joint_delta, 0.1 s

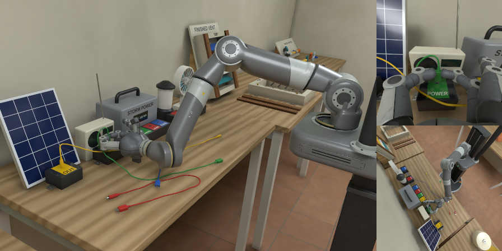R joints -16 73 31 92 58 -100 86, 762 342 87, 100 -4 -8, -4 -100 1, 10, tips 0 -19 157, 30 99 175, 0 14 160, -30 94 176. Torso joints 795. Base. Camera -93 1257 646, 46 -81 -37, -85 -52 9

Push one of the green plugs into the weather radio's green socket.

R496514495480494508497490t500524485i500500500m500462470r500500500 B500500500
